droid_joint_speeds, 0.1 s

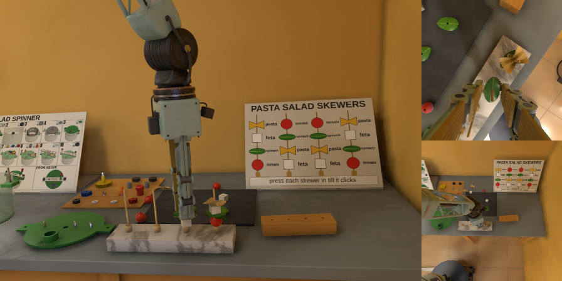R joints -19 32 118 0 29 28, 648 218 101, 0 0 -100, -15 -99 0, 39. Torso joints 155. Base. Camera 405 -496 404, 40 89 -21, 90 -42 -6

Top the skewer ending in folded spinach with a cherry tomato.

[0.00, -0.07, -0.02, 0.00, 0.09, 0.00, 0.78, 0.000, 0.000, 0.000, 0.00]
